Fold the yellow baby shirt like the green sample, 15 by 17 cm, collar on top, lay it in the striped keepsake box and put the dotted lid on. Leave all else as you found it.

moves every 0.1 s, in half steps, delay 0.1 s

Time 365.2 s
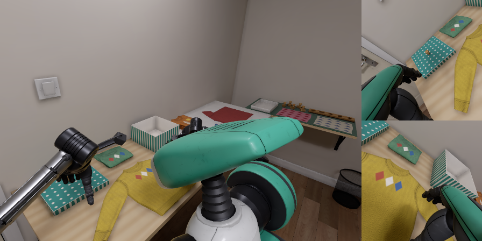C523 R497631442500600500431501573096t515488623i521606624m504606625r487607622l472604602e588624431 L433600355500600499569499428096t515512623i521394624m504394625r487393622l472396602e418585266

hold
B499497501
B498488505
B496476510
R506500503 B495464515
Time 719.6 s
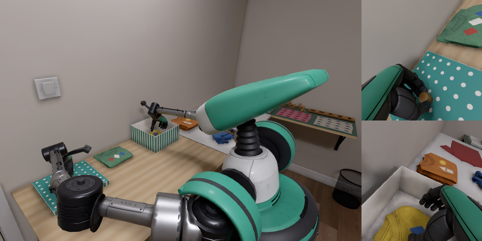C523 R464639536474595520559499581062t515508625i521585626m504586626r487586622l472588609e537590464 L383645419500600500546500411015t515468624i520438625m504438625r488444622l472443609e445586332

R506464499502496498500
R511458498502492498500
R513456498502488498500
R515454497504486499500
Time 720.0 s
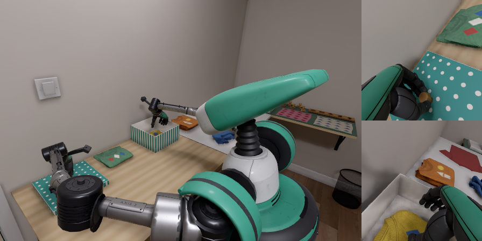C523 R465633536475595520558498582062t515508625i521585626m504586626r487586622l472588609e540586467 L383645419500600500546500411015t515468624i520438625m504438625r488444622l472443609e445586332

R515456495505484497500
R516458493505482497500
R514462490505480495500
R514470490505480495500e539482519
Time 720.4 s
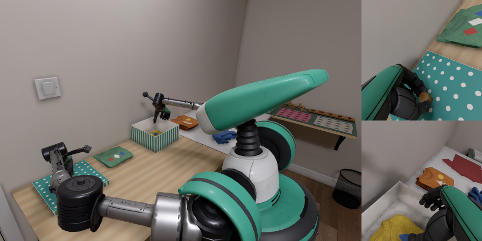C523 R468623535474594520547494588062t515508625i521585626m504586626r487586622l472588609e550582473 L383645419500600500546500411015t515468624i520438625m504438625r488444622l472443609e445586332

R514476490505480497500e542480517
R517484487505480497500e539488519
R517490485505480495500e540496517
R518492481505478495500e546496516
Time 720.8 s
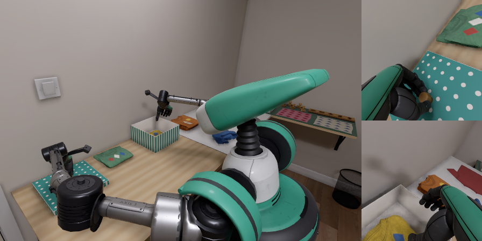C523 R471617532474595520534489594062t515508625i521585626m504586626r487586622l472588609e558579477 L383645419500600500546500411015t515468624i520438625m504438625r488444622l472443609e445586332

R518490479505474495500
R523490476507472495500
R525492472507470493500
R528494470505468493500
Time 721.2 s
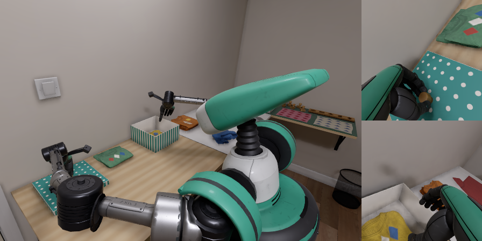C523 R474616529474595519519485597062t515508625i521585626m504586626r487586622l472588609e568578480 L383645419500600500546500411015t515468624i520438625m504438625r488444622l472443609e445586332

R526492468505466493500
R528492466508466491500
R529492464508464491500
R531494465508464491500
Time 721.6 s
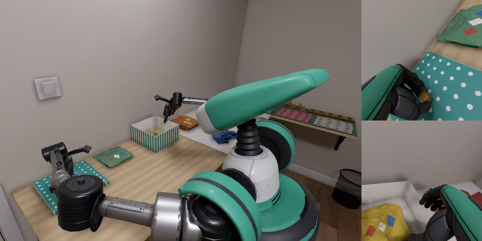C523 R480614521475595518492479597062t515508625i521585626m504586626r487586622l472588609e581578482 L383645419500600500546500411015t515468624i520438625m504438625r488444622l472443609e445586332

R533494465507464493500
R533494463507464493500e563498497
R531494463507464493500e556502496
R531494463508464491500e556502494
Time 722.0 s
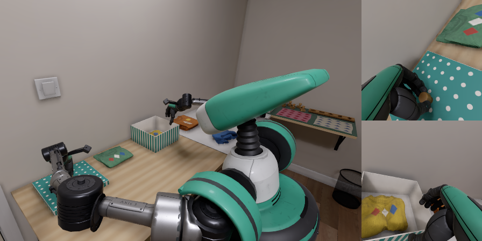C523 R487614514476596517466475591062t515508625i521585626m504586626r487586622l472588609e593579482 L383645419500600500546500411015t515468624i520438625m504438625r488444622l472443609e445586332

R531498463508464491500e550512493
R529494464507466493500e552508491 Lt501480493
R529496464505468493500 Lt500481494
R528494466505468493500
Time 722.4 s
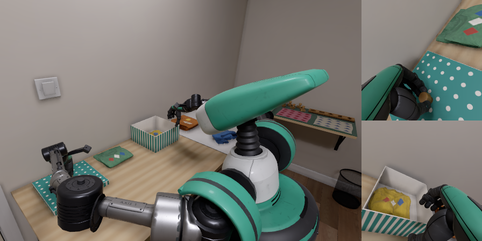C523 R493613506477596517442473577062t515508625i521585626m504586626r487586622l472588609e604581480 L383645419500600500546500411015t515468624i520438625m504438625r488444622l472443609e445586332

R526496468505470493500
R523498472505472493500
R523498474505474495500
R520498477505478495500
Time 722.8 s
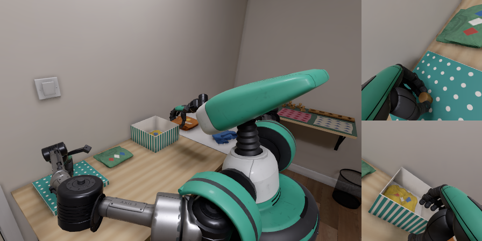C523 R498612499479596516426473562062t515508625i521585626m504586626r487586622l472588609e612582478 L383645419500600500546500411015t515468624i520438625m504438625r488444622l472443609e445586332

R518498479503480496500
R515498482503484496500 Lt501481493i500511497
R513498486503488496500
R508498489500492498500
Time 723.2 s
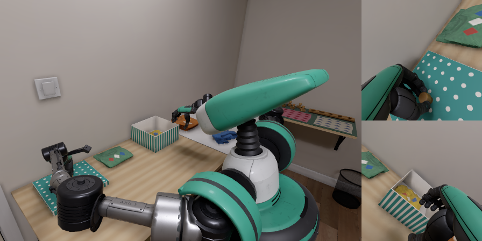C523 R502612495479597516418474550062t515508625i521585626m504586626r487586622l472588609e617584476 L383645419500600500546500411015t515468624i520438625m504438625r488444622l472443609e445586332

R505498493500494498500
hold
hold
R500500500
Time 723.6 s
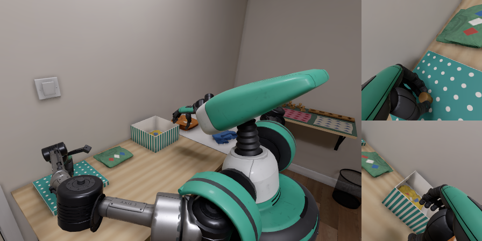C523 R503611493480597516414475545062t515508625i521585626m504586626r487586622l472588609e619584475 L383645419500600500546501411015t515468624i521438626m504438625r488444622l472443609e445586332

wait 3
R498500500
R496500501500504500500
R493500507498508502500
R490500508496512501500
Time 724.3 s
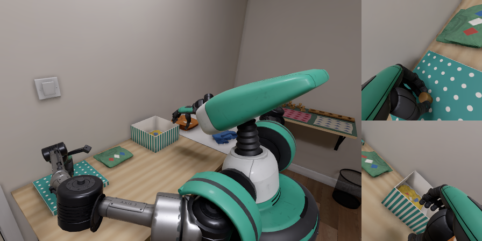C523 R502612494480597516415475547062t515508625i521585626m504586626r487586622l472588609e618584475 L383645419500600500546501411015t515468624i521438626m504438625r488444622l472443609e445586332

R486500512496514501500
R481500515496518501500
R479502517496522501500
R476502518494524501500
